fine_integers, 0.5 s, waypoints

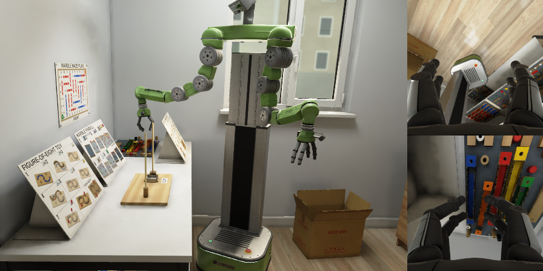R 51 -682 920, -10 11 -99, 50 -85 -14, 33, tips 18 -25 147, 18 25 146, -18 25 147, -18 -25 147. L 246 397 923, 0 0 -100, 91 -41 0, 126, tips 18 74 147, 18 -74 147, -18 -74 147, -18 74 147. Base. Camera 1772 506 1350, -89 -39 -22, -41 91 4
5076,-68158,92047,-29033,-7921,1000,3337,1842,-2469,14656,1842,2469,14645,-1842,2497,14684,-1842,-2493,14681,24611,39697,92328,-26326,-17124,-7,12610,1842,7400,14658,1842,-7406,14654,-1842,-7407,14654,-1842,7407,14654,0,0,0

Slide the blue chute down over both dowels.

-682,-67112,84162,-29304,-6877,568,3337,1842,-2496,14600,1842,2461,14649,-1842,2517,14612,-1842,-2523,14609,24576,39632,92364,-26328,-17125,9,12610,1842,7402,14656,1842,-7410,14652,-1842,-7410,14652,-1842,7410,14652,-5,-8,-1
